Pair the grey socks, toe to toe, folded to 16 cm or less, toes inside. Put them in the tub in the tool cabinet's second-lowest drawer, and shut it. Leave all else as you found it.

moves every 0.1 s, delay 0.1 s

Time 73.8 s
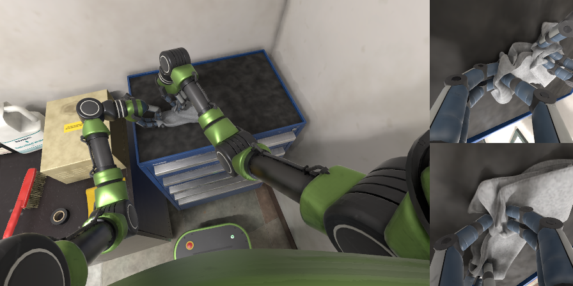C563 R459672381515599493590483460017t500480646i512514647m488514647e514632307 L441672363548585523576447537000t500507645i512491646m488491647e430651264

R503500498t500505500i500494500m500494500
R503499498t500505500i500494500m500494500
R503500498t500505500i500494499m500494499
R503499498t500505500i500493499m500493499
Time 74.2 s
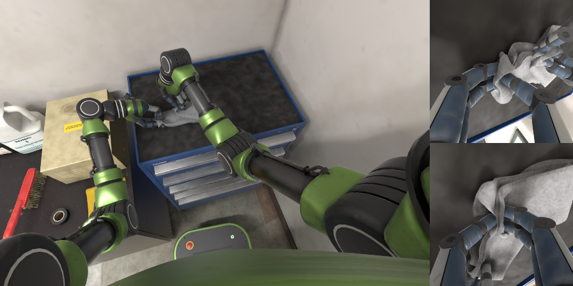C563 R460672380515599493590483460004t500486646i512507647m488507647e514632306 L441672363548585523576447537000t500507645i512491646m488491647e430651264

Rt500506500i500494500m500494500
Rt500506499i500495499
R502495496501498502500t500507498i500495498m500495498
R503490493501495503500t500515493i500488494m500488494
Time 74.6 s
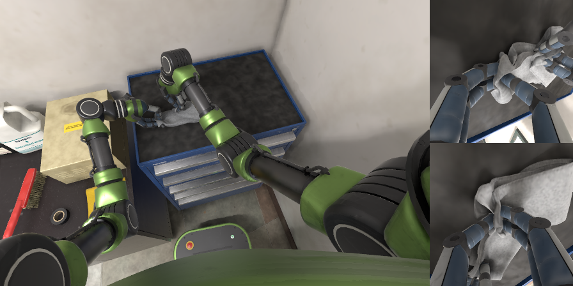C563 R461672380515599493590483460001t500487647i512505648m488505649e515633306 L441672363548585523576447537000t500507645i512491646m488491647e430651264

R505485488502491506500t500523488i500482490m500482490
R507483484502487508500t500527485i500478488m500478488
R510488481502484509500t500527485
R512495480502482509500
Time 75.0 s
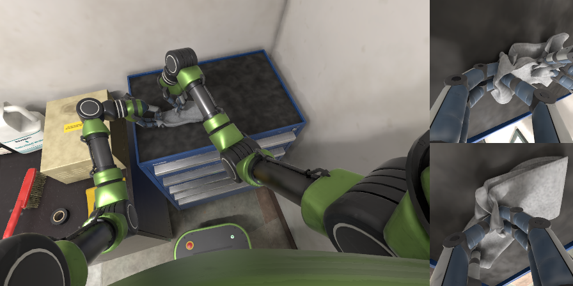C563 R462668376509600497595491470000t500488646i512503647m488504648e517636303 L441672363548584523576446537000t500507645i512491646m488491647e430651264

R512502483502484507500
R509503487501487505500
R506502493500492503500
hold
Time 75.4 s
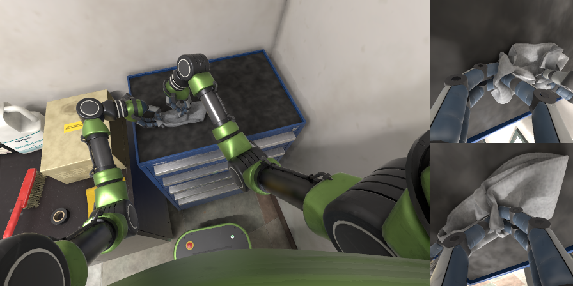C563 R465668371501600500599499488000t500489646i512502647m488504648e522641299 L441672363548585523576447537000t500507645i512491646m488491647e430651264

hold
hold
R501500499t500526486i500481490
R502501498t500518490i500489493m500487492
R502502498t500503497i500504498m500503497
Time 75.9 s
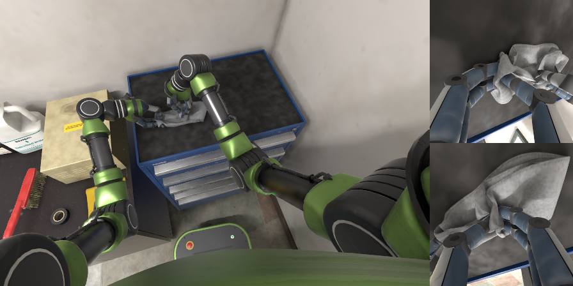C563 R465668371500600500599500490000t500489646i512502647m488504648e523641298 L441672363548585523576447537000t500507645i512491646m488491647e430651264

R503501498t500502499i500506499m500505499
R502495498t500492500i500515500m500514500
R503487499t500480501i500524500m500523500
R503475499t500480500i500522500m500521500
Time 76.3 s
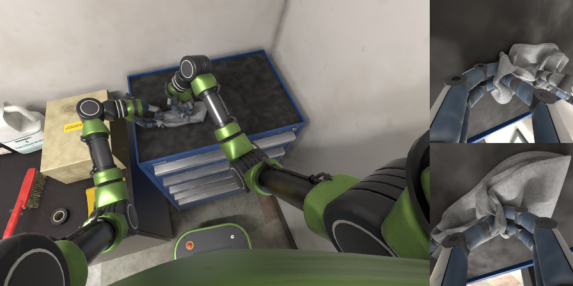C563 R466669370500600500599500490005t500488645i512510646m488511646e524642298 L441672363548585523576447537000t500507645i512491646m488491647e430651264

R506466499501500500500t500498500i500503500m500503500
R514464498503499500500t500498500i500503501m500503500
R526469495505498501500t500491500i500509500m500509500
R542480492508497501500t500480500i500520500m500520500
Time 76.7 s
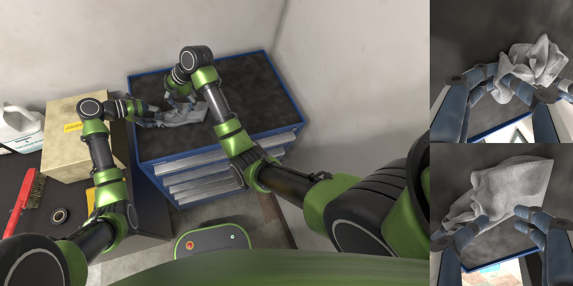C563 R467659370500600501599500490034t500474645i512525646m488525647e523640300 L441673363548585523576447537000t500507645i512491646m488491647e430651264

R555489490511496502500t500475500i500525500m500525500
R563496488514496502500t500474500i500527500m500527500
R566499487515495503500t500476500i500525500m500522500
R566500487515495502500t500481500i500518500m500521499
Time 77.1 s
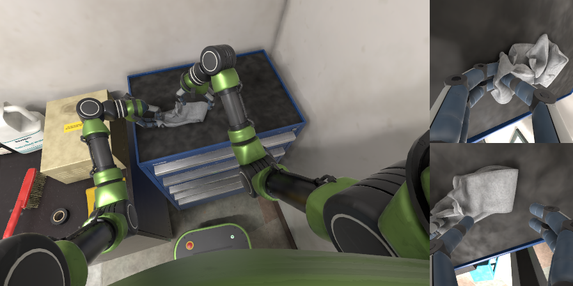C563 R484654368497599513600504494087t500447646i512552647m488552647e532646293 L441672363548584523576446537000t500507645i512491646m488491647e430651264

R566500487514495502500i500511500
R566500487514495502500t500492499i500508499m500509499
R566501487514495502500m500503500
R566500487515495502500
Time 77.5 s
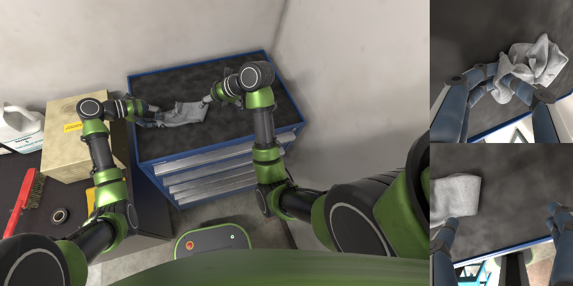C563 R506654364493595530600507501126t500428646i512572647m488573646e543653280 L441672363548584523576447537000t500507645i512491646m488491647e429651264

R565500488515495502500i500501500
R564500488514496502500
R559501489513496502500
R548501491511497501500
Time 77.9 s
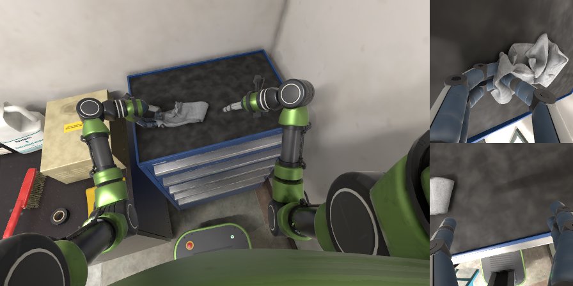C563 R528654361487588546599510509126t500425645i512574646m488574647e550656267 L440672363548584523576447537000t500507645i512491646m488491647e429651264

R534500493508498500500
R519500496504499500500
hold
hold
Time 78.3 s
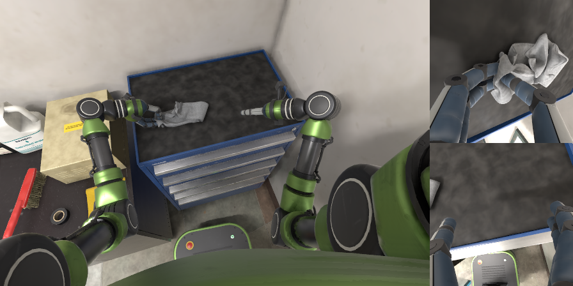C563 R542654359484582555599510513126t500425645i512574646m488574647e551657260 L440672364548585523576447537000t500507645i512491646m488491647e429651264

hold
hold
hold
L503495500499500503500
L506490501497500507500
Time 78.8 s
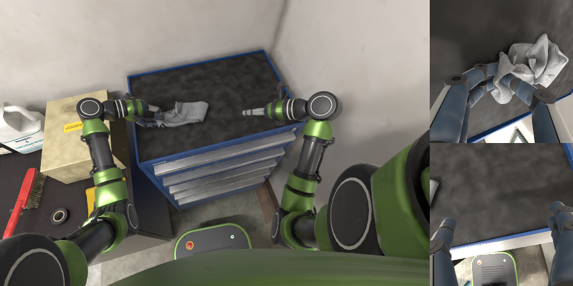C563 R542654359484582555599510513126t500425645i512574646m488574647e551657260 L440672364548585523576447537000t500507645i512491646m488491647e429651264

L511481503494500513500
L516475504491500518500
L521470506489500522500
L525470507488500525500
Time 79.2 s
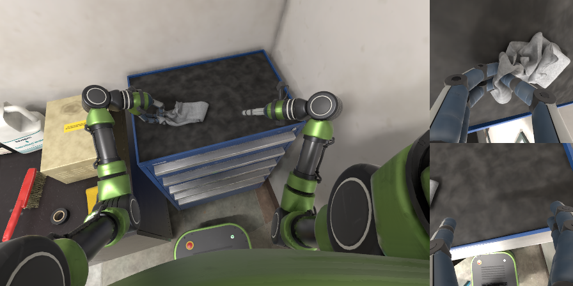C563 R542654359484582555599510513126t500425645i512574646m488574647e551657260 L444667365534593516583462540000t500507645i512491647m488491647e431650268

L528473509489501525500
L530479510489501523500
L532485510490502522500
L533489510490502521500
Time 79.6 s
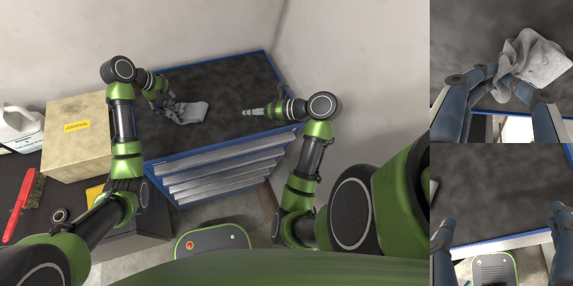C563 R542654359485582555599510513126t500425645i512574646m488574647e551657260 L453659368506600503590493542000t500506645i512491647m488490647e437645280

L534493510491503521500
L535498511492503520500
L535504511493504520500
L534510512493505520500
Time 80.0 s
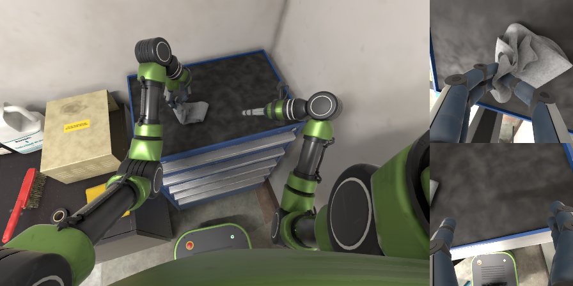C563 R542654359485582555599510513126t500425645i512574646m488574647e551657260 L464657371481598492590520539000t500506645i512490647m488490647e447637291

L531515514493506520500
L528520516493506519500
L523522517494505517500
L518522517495504515500
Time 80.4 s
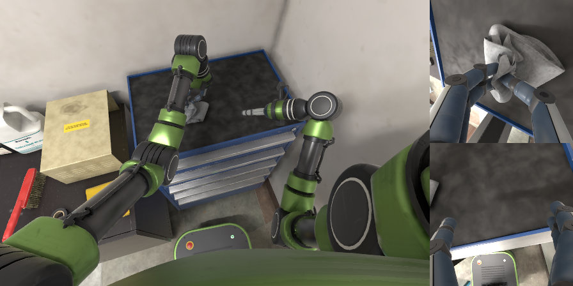C563 R542654359484582555599510513126t500425645i512574646m488574647e551657260 L474662377458590485585544530000t500505644i512490647m488490647e458629298

L513518513497504511500
L508513509498503508500t500478487
L504507504t500486492i500513493m500513493
L502501501t500502498i500501497m500501497
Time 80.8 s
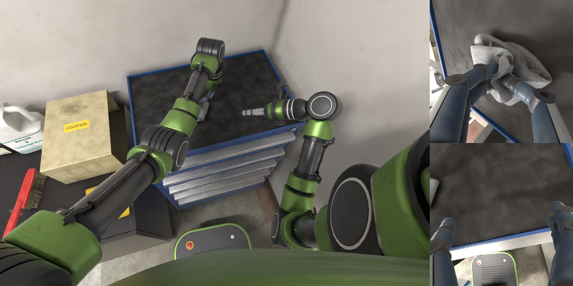C563 R542654358484582555599510513126t500425645i512574646m488574647e550657260 L478669381446582483579557524000t500505644i512490647m488490647e465619304

L502499500t500513501i500493499m500493499
L502497499t500509502i500498500m500498500
L505496500t500516502i500490501m500490501
L509493502t500509501m500493501
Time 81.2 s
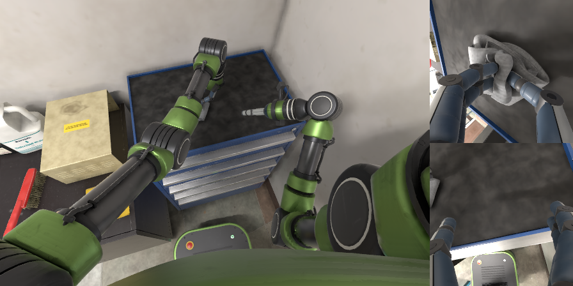C563 R542654359484582555599510513126t500425645i512574646m488574647e551657260 L479668382445582483578557524012t500515645i512486646m488486646e466617305

L517490505t500505500i500494500
L523487507m500498500
L528485509
L528483508
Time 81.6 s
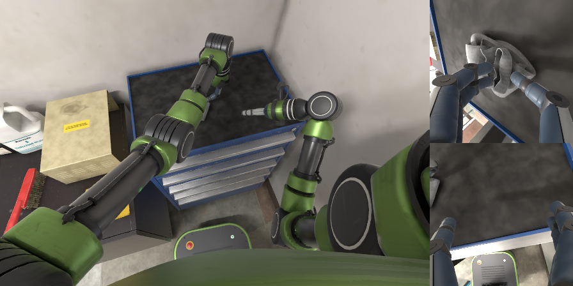C563 R542654359484582555599510513126t500425645i512574646m488574647e551657260 L485665384445582483578557524026t500522646i512479646m488479647e469612308

L521477505
L508472500502500499500t500504500i500496500m500496500
L491473493504498496500t500512500i500488500m500488500
L475478485506497494500
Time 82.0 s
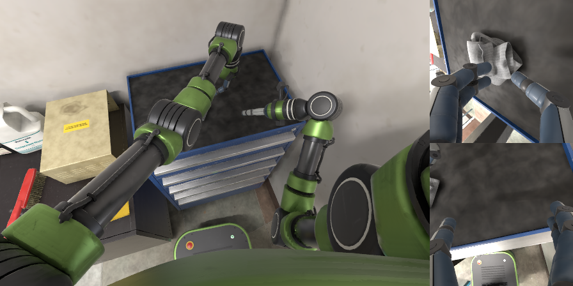C563 R542654358484582555599510513126t500425645i512574646m488574647e550657260 L492658386446582484579557525030t500524646i512477646m488477647e474603311

L461485477508495492500
L450491471510494491500
L443496466512492489500
L436499463513491487500
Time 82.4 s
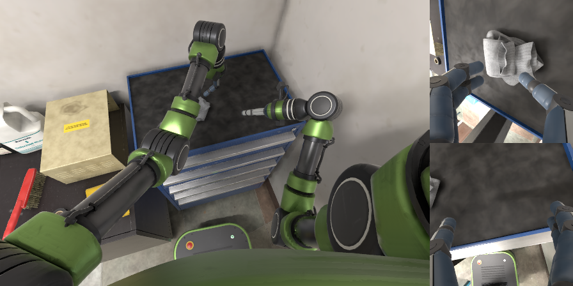C563 R542654358484582555599510513126t500425645i512574646m488574647e551657260 L480653379455589490582545534049t500534646i512467646m488467647e465621303

L433501460514491486500
L430501459514491486500
L430501458515490486500
L430501459515490486500
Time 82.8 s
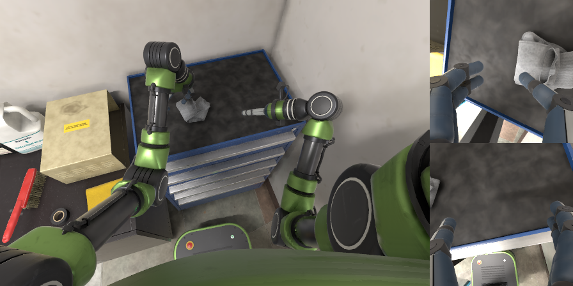C563 R542654359484582555599510513126t500425645i512574646m488574647e551657260 L458653367471596502584524549050t500534646i512467646m488467647e450640287

L431501459515490486500
L434501461514491487500
L440501464513492488500
L453501472510494491500
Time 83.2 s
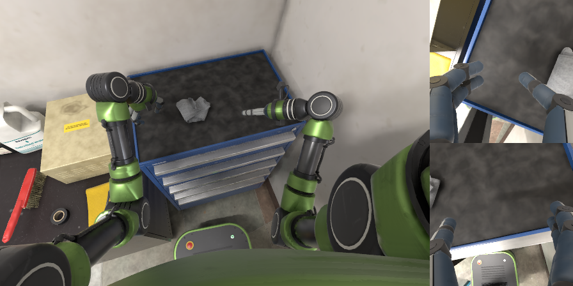C563 R542654359484582555599510513126t500425645i512574646m488574647e551657260 L435654354487598518580500560050t500534646i512467646m488467647e438651268

L468501480507495494500
L484500490
L494500495501499499500
hold
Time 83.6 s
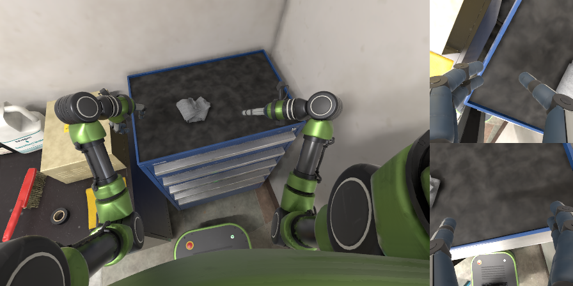C563 R542654359484582555599510513126t500425645i512574646m488574647e551657261 L425654348493597525576489564050t500534646i512467646m488467647e434654257

hold
hold
L508499504500501498500
L518500511500503495500
L534500522499506492500
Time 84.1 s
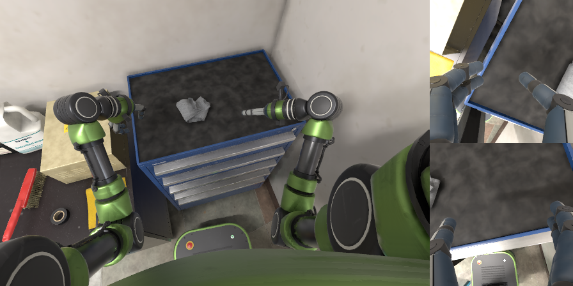C563 R542654359484582555599510513126t500425645i512574646m488574647e551657261 L425654348493597525576489564050t500534646i512467646m488467647e434654257

L546501531498509489500
L555500536498511487500
L558501538498511485500
L558501538498511485500
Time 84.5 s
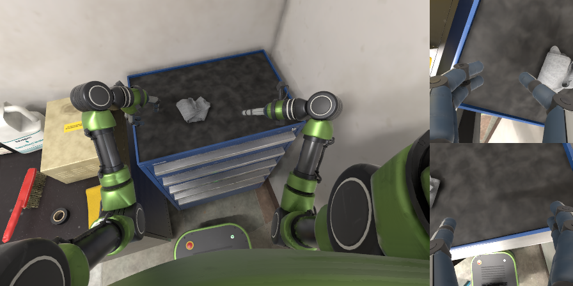C563 R542654359484582555599510513126t500425645i512574646m488574647e551657261 L439654358506597523580481557050t500534646i512467646m488467647e435652265

L557502538498510485500
L554505535498509488500
L550511531499506491500
L544516525500504494500
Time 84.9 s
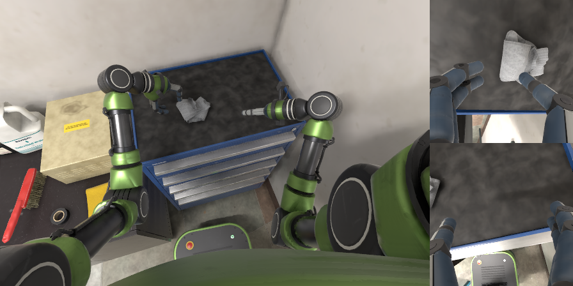C563 R542654359484582555599510513126t500425645i512574646m488574647e551657260 L459655371525595518582470548050t500534646i512467646m488467647e437647276

L539520520
L533518517
L530515516
L528511516
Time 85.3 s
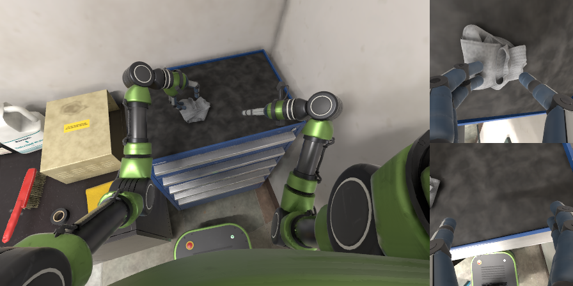C563 R542654359484582555599510513126t500425645i512574646m488574647e551657260 L474662379530594516582466545050t500534646i512467646m488467647e441645280

L528509515
L528507515
L528505515
L528503515
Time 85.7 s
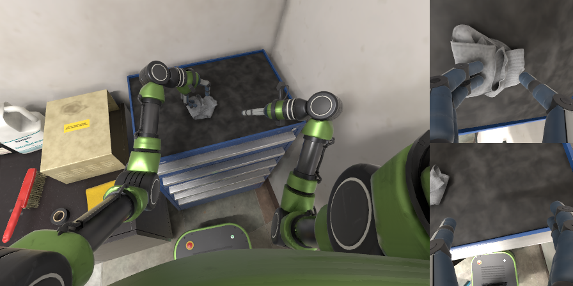C563 R542654359484582555599510513126t500425645i512574646m488574647e551657260 L483665385530594516582466545050t500534646i512467646m488467647e445642285

L527500514m500500499
L524493512
L519483509
L508471502
